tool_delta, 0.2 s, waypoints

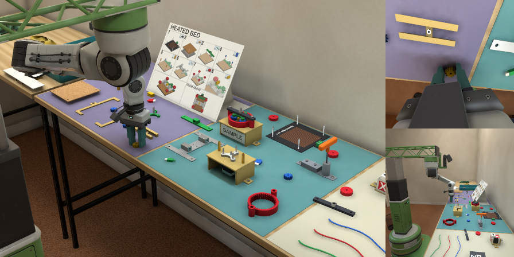R -217 919 1630, 0 100 0, 88 0 -48, 31. Base. Camera 934, -1 47 88, 100 3 0

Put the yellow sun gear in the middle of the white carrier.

R500500500500500500469 B500500500
